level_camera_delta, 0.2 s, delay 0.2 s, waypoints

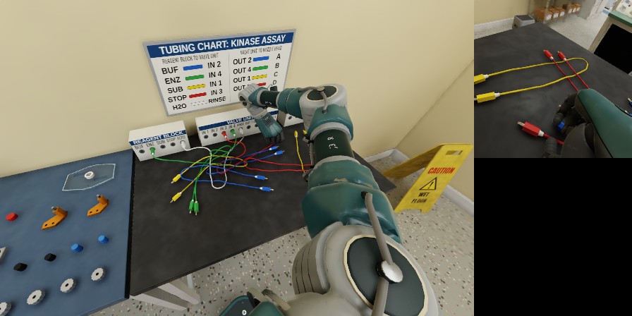R 164 504 597, 21 95 23, 58 7 -81, 9, tips 17 30 106, 18 64 108, 6 43 74, -10 40 66, -22 39 59. Base. Head -41 46. Camera 534, 0 72 69, 100 0 0

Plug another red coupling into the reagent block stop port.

R518531515500498500501t499500500i500500500m500500500r500500500l500501499 B500500500
